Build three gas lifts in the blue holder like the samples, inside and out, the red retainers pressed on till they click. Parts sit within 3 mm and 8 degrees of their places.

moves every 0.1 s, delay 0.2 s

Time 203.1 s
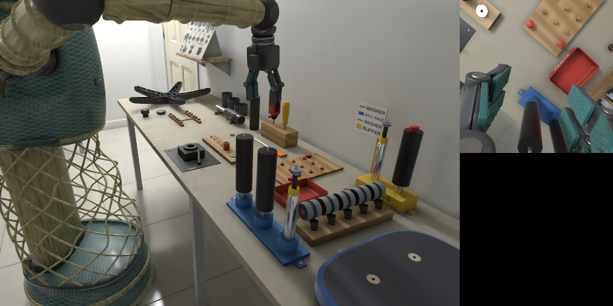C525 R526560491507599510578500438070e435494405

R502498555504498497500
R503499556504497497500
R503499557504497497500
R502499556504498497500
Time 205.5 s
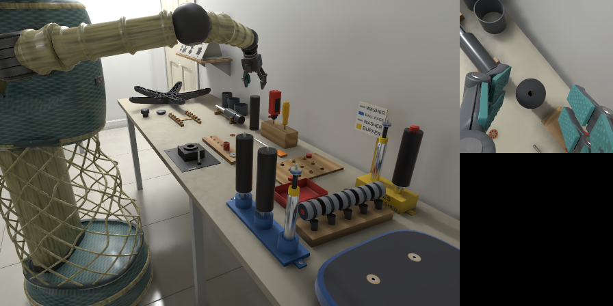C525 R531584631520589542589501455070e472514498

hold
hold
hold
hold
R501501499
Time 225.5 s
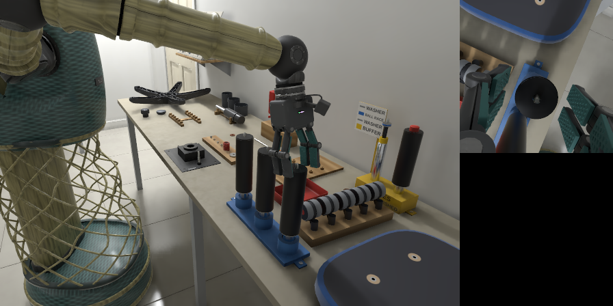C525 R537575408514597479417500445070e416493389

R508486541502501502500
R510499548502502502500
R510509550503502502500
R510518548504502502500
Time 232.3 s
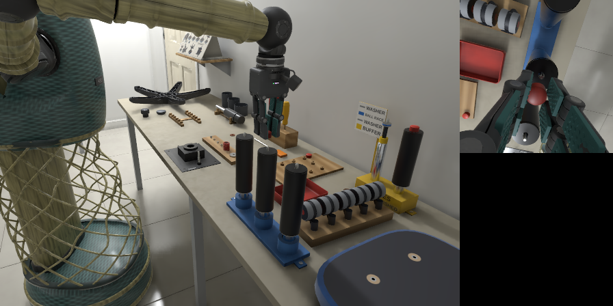C525 R523567434500600500410500457020e413491388

R502513491
R500509497
R499508502
R499507503
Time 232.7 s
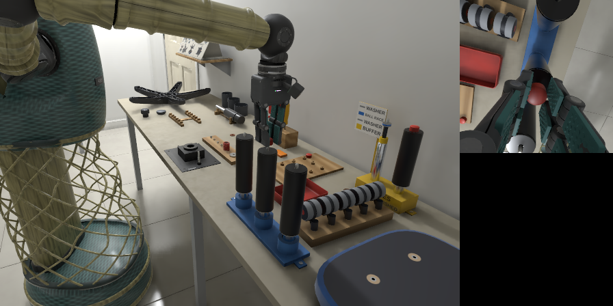C525 R524572430500600500410500457020e413493387

R499505501
hold
hold
hold
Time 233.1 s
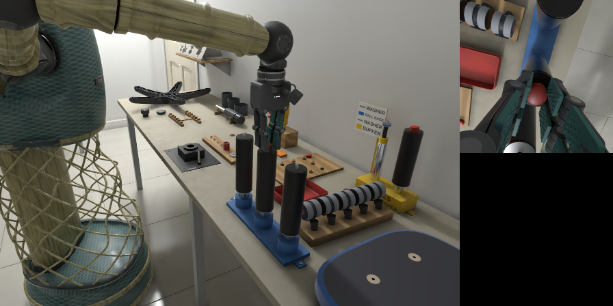C525 R524575431500600500410500457020e413494387

hold
R500503501
R500507501
R500509501
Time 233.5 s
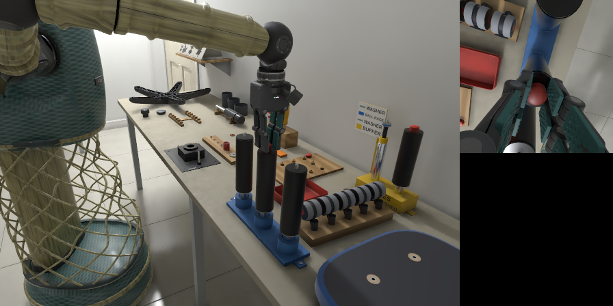C525 R524575431500600500410500457020e413494387

R500512500
R500513500
hold
hold
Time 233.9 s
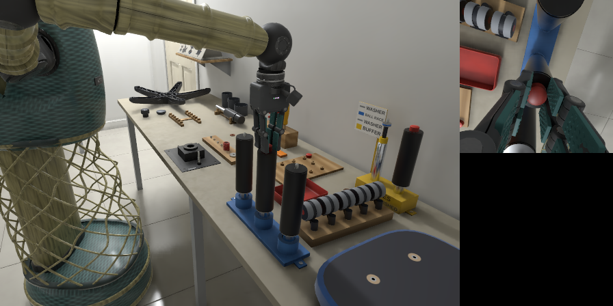C525 R524575431501600499410501457020e414494387

R500505500
R500499500
R500497500
hold
hold
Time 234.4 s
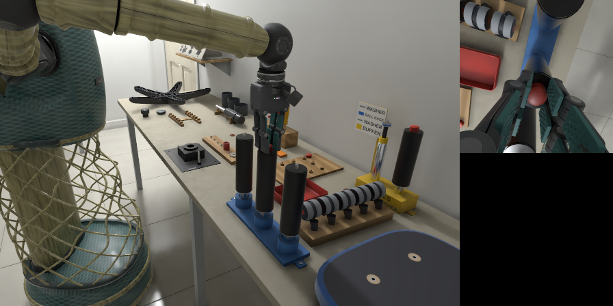C525 R524575431500600500410500457020e413494387

R499497501
R498497502
hold
hold
hold
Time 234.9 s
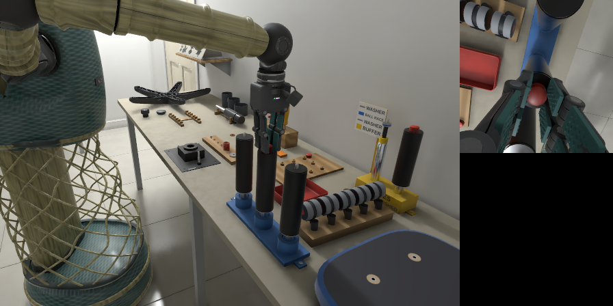C525 R524575431501600500410500457020e413494387

R499497501500500501511
hold
hold
hold
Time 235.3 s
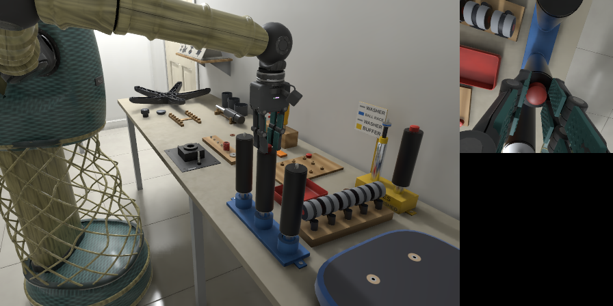C525 R523575431500600500410500457031e413494387

hold
hold
hold
R501487503
R501476507
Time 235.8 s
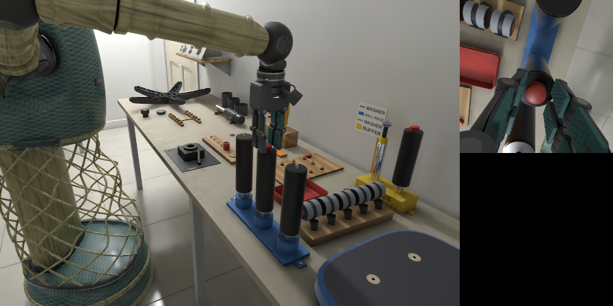C525 R523575431500600500410500457031e413494387

R503479521e505493506
R505490535
R508501546
R508509552
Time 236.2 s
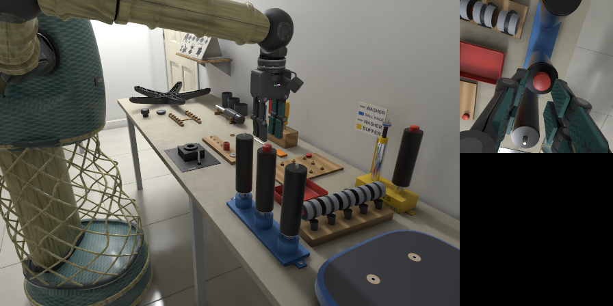C525 R524567437500600500410500457031e416491391

R507514552
R507516551
R508520549
R508524548
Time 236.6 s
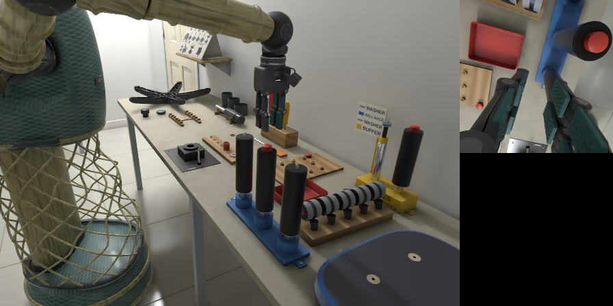C525 R528572459500600499410499457031e428489401

R507527546e526510524
R506529545
R507531543
R506533542
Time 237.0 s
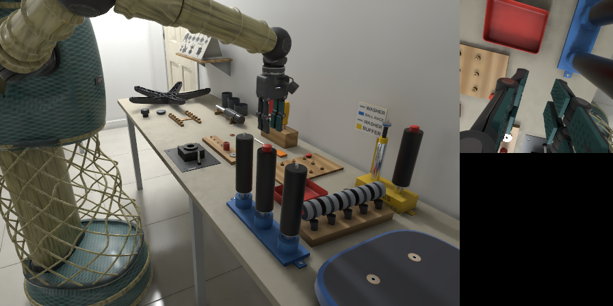C525 R531583480499600500410499457031e440492413

R506535541
R506536539
R505538537
R505540536
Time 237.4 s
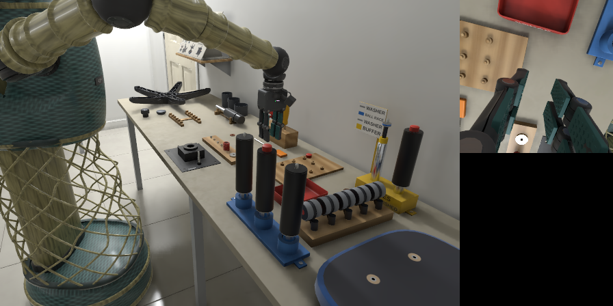C525 R534598499499600500410499457031e452498426

R505540534
R505540531
R504535522
R501527513
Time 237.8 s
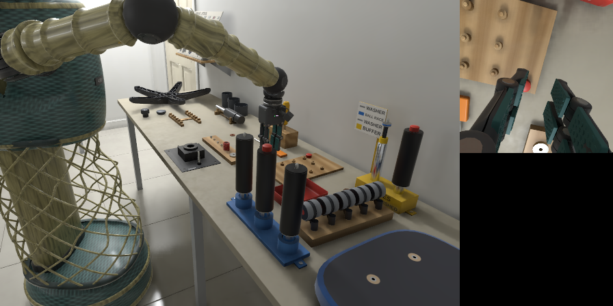C525 R537616515499600500410499457031e461508440

R500514505
R500504501
hold
hold
